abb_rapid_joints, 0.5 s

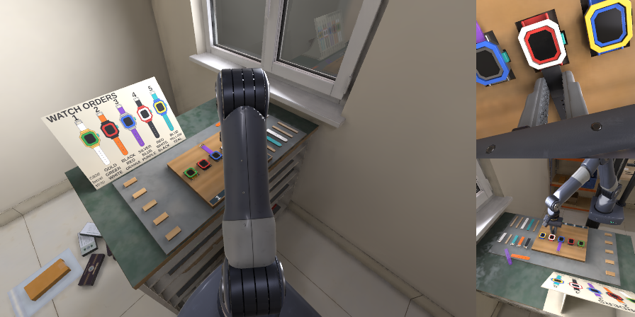R joints 39 48 71 0 61 -41, 475 -330 909, 0 1 -100, 4 -100 -1, 19. Torso joints 503. Base. Head -43 46. Camera -1 97 1530, 50 -48 -72, -69 -73 0
MoveAbsJ [38.7,48.2,71.0,0.4,60.9,-40.9], vmax, fine, tool0;
g_MoveTo 18.9;
Set_torso [503.2];
Set_base [0.0,0.0,0.0];
Set_head [-43.5,46.3];

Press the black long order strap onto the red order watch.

MoveAbsJ [38.6,48.9,71.9,0.3,59.0,-41.3], vmax, fine, tool0;
g_MoveTo 10.8;
